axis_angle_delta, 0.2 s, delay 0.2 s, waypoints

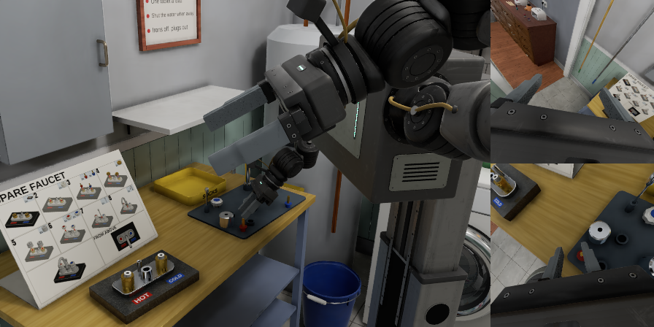R 260 -378 87, 65 1 -76, 2 -100 0, 34. L 448 419 607, 87 -7 -48, -6 -100 4, 110. Base. Camera 509 860 758, -18 -91 -37, -98 19 2

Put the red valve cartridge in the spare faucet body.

right position: -2.2 -1.7 -0.3; rotation: -0.17 -0.64 -0.75 0.5
left position: 0.0 0.0 0.0
base: 0.0 0.0 0.0
